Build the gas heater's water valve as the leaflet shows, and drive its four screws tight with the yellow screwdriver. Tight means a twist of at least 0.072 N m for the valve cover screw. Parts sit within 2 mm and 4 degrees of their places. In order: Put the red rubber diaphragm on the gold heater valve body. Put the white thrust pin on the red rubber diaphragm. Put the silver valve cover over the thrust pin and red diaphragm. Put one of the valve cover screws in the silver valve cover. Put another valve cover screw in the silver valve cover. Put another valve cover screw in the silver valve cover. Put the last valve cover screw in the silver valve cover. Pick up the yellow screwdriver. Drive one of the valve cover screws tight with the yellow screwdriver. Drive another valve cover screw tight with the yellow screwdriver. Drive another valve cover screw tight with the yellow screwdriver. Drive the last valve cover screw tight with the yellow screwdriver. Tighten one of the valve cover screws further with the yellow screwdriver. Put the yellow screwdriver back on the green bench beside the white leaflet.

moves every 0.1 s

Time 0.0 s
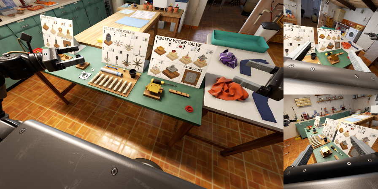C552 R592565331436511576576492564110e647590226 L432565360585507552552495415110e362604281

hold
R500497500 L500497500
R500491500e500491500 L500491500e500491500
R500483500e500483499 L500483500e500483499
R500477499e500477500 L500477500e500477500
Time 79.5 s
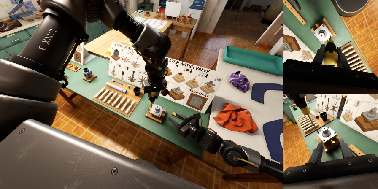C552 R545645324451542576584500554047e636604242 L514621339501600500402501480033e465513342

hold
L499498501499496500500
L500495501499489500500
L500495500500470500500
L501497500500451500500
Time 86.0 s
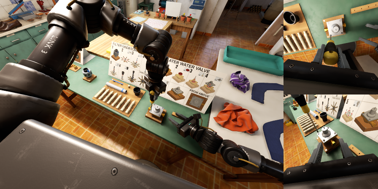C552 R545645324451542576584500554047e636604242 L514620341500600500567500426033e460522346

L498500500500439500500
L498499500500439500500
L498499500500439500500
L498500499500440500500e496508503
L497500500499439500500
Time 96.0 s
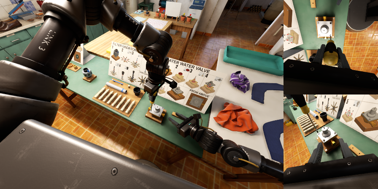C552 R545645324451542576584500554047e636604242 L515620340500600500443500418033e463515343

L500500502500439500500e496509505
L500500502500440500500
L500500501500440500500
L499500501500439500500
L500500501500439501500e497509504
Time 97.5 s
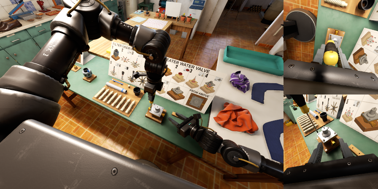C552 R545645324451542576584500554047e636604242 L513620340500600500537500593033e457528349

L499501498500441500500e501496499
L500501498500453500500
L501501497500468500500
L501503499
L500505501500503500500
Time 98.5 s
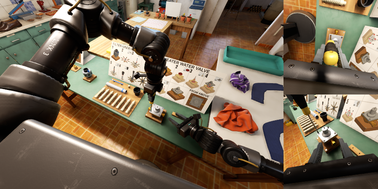C552 R545645324451542576584500554047e636604242 L513622341501600500562500578033e458526348

L501502502500559501500
L500502500501558500500
L500502500501558500500
L501502501500558500500
L502502501500558501500e507491495
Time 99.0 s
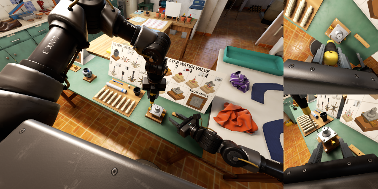C552 R545645324451542576584500554047e636604242 L514622341501600499599499483033e460522347

L501502499501558500500
L501502499501558500500
L501502500500559500500e508490494
L501502500500559500500
L500502498501559500500
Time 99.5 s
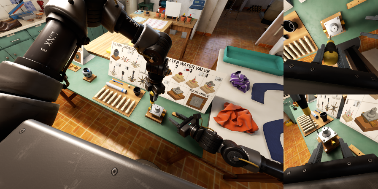C552 R545645324451542576584500554047e636604242 L515622341500600499542499409033e463517344

L500502498501558500500
L500502499500558500500
L500502499500559500500e503499499
L500502499500559500500
L499502499500559500500e501499499
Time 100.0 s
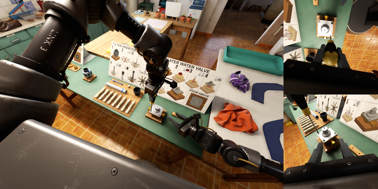C552 R545645324451542576584500554047e636604242 L515622340500600500433500426033e465514342

L499502499500559500500e498503502
L499502499500554500500
L499502499500535500500
Le498503502
hold
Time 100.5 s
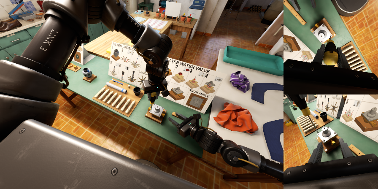C552 R545645324451542576584500554047e636604242 L514622339500600501402500480033e465514342

L500502501499501500500
hold
hold
L500498500500496500500
L500495500500488500500
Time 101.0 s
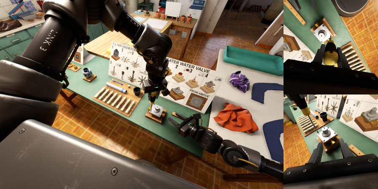C552 R545645324451542576584500554047e636604242 L514621339500600500403500476033e465514342

L501495500500469500500
L500497500500451500500
L501499501500442500500e496508505
L501500503500440500500
L500500502500439500500
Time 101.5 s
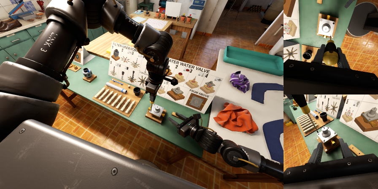C552 R545645324451542576584500554047e636604242 L515621340500600500452500412033e462518344

L500500501500439500500e496509504
L499500502500440500500
L499500502500440500500
L499499500501439500500
L499500501500439501500
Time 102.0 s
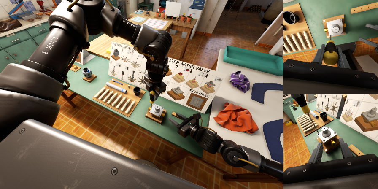C552 R545645324451542576584500554047e636604242 L514620341500600500567500426033e460523347

L498500500500440500500e497508503
L498500500500439500500
L498499500500439500500
L498500499500440500500e497508503
L498500498500440500500e499499500
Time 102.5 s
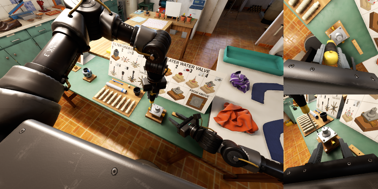C552 R545645324451542576584500554047e636604242 L513621341500600500596500528033e457528349

L498500498500439500500e500497499
L498499499499440500500
L499500499499440500500e499499500
L499500498500439500500e501496499
L499499498500442500500
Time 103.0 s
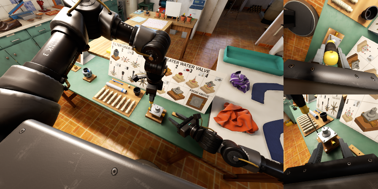C552 R545645324451542576584500554047e636604242 L513621340500600500517500599033e457527348

L500500499499453500500
L500502500499467500500
L500505500500486500500
L500506500500503500500
L500504501500527500500
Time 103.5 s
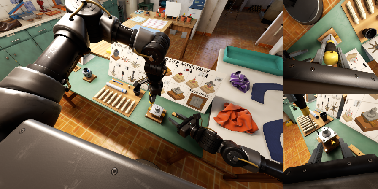C552 R545645324451542576584500554047e636604242 L513622340501600500486500599033e457531350

L501502501500546501500
L499502500501556500500
L500502501500558500500
L499502501500559500500
L501502501500560501500e506490496
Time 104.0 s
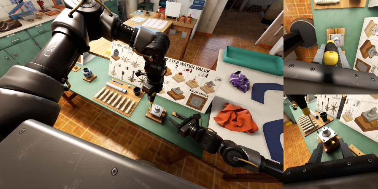C552 R545645324451542576584500554047e636604242 L513622341501600500569499572033e457528349

L502502501500559501500
L502502501500558501500
L500502501500559500500e505490496
L500502500500559500500
L500502499501559500500
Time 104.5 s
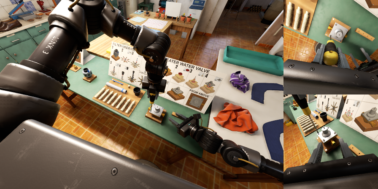C552 R545645324451542576584500554047e636604242 L514622341501600499596499474033e460523347

L500502499501560500500
L502502500500559501500e509490494
L502502500500559501500
L500502498501559500500
L500502497501559500500e507489494
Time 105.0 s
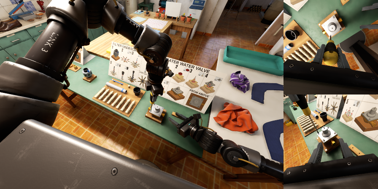C552 R545645324451542576584500554047e635604242 L515622340500600500512500401033e463518344

L500502499500559500500
L499502499500559500500
L499502499500558500500e501499499
L499502499500559500500
L498502499500559500500
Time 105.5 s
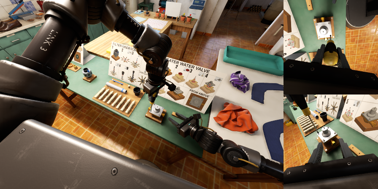C552 R545645324451542576584500554047e636604242 L514622340500600499419500442033e465514342

L499502499500555500500e503498498
L499502500500535500500
L499502500500514500500
hold
hold
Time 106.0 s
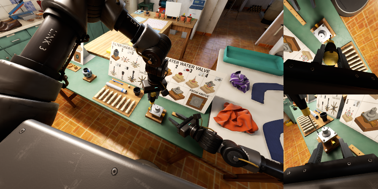C552 R545645324451542576584500554047e636604242 L514622339500600500402500480033e465513341

L500498500500497500500
L500495500500489500500
L501495500500470500500
L501497500500451500500
L501499501500442500500
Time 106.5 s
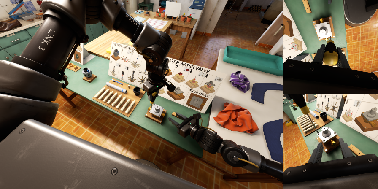C552 R545645324451542576584500554047e636604242 L514620339500600500426500433033e464514342

L501500502500439500500
L500500502500439500500e498509504
L500500502500439500500
L500500502500439500500
L499500501500440500500
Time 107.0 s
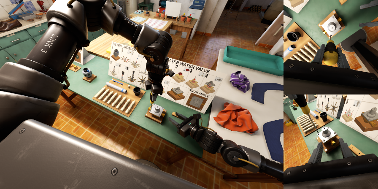C552 R545645324451542576584500554047e636604242 L515621340500600500528500404033e461520345

L499500501500440500500e496509504
L499499501500440500500
L498500500500440500500
L498500500500439500500e496509504
L498500500500439500500
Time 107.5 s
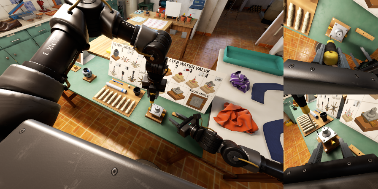C552 R545645324451542576584500554047e636604242 L514621341500600500596500473033e459525348

L498500500500440500500
L498500499500440500500e496509503
L498500500499439500500e500498499
L499499499499440500500
L499499497500440500500e499503501
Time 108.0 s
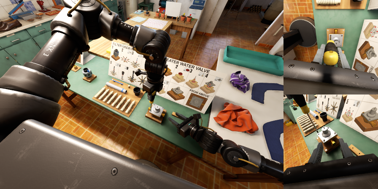C552 R545645324451542576584500554047e636604242 L513621341500600500558500582033e457528349

L499500497500439500500e502499499
L500500498500441500500e502495498
L500500498500453500500
L500501498500467500500
L500501501499483500500
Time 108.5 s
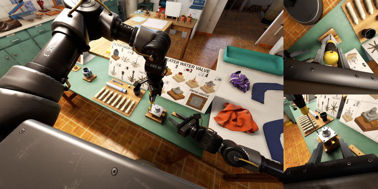C552 R545645324451542576584500554047e636604242 L513621340500600500481500598033e457528349

hold
L500500500500499500500
hold
hold
L500500500
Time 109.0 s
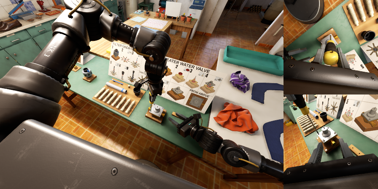C552 R545645324451542576584500554047e636604242 L513621340500600500475500597033e457529349

L500502500
L500503500
L500504500500504500500
L499503500500523500500
L499503501500544500500e502493498
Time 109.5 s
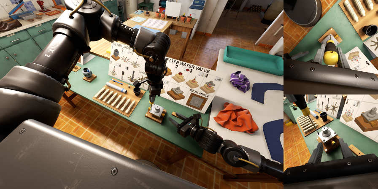C552 R545645324451542576584500554047e636604242 L513622340500600500498500600033e457529349

L499503501500554500500
L501502501500557501500
L501502501500557501500
L501502501500557501500e506491496
L500502501500557500500
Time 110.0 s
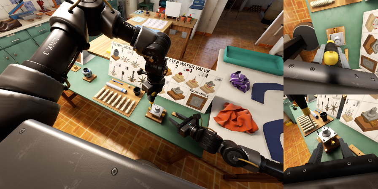C552 R545645324451542576584500554047e636604242 L514622341500600500585500553033e459524347

L500502501500557500500e505491496
L500502501500557500500
L502502500500557501500
L502502500500557501500e507490495
L500502500500557500500
